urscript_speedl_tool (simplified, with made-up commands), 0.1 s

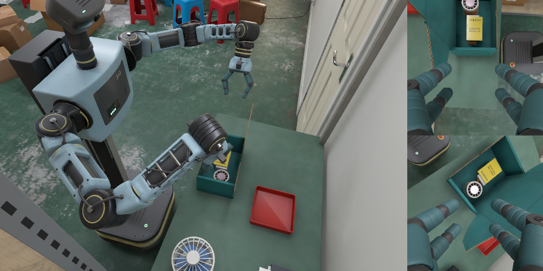R 38 635 463, 10 92 38, 75 -33 58, 38, tips 19 -27 131, 19 27 131, -19 27 131, -19 -27 131. L 132 648 782, -12 90 -42, -96 -1 27, 53, tips 19 32 131, 19 -37 132, -19 -39 132, -19 36 131. Base. Camera 911, 1 76 65, 100 -1 0

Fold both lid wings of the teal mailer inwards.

right: speedl(in_tool([-0.065, -0.020, -0.057, 0.13, -0.07, -1.56]), a=5)
right: rq_move(168)
right: set_thumb([0.000, 0.000, 0.000])
right: set_index([0.000, 0.000, 0.000])
right: set_middle([0.000, 0.000, 0.000])
right: set_ring([0.000, 0.000, 0.000])
left: speedl(in_tool([0.006, -0.212, 0.057, 0.00, 0.00, 0.00]), a=5)
left: rq_move(159)
left: set_thumb([0.000, -0.037, 0.001])
left: set_index([0.000, -0.018, 0.000])
left: set_middle([0.000, 0.028, 0.000])
left: set_ring([0.000, 0.031, 0.000])
set_base([0.000, 0.000, 0.00])
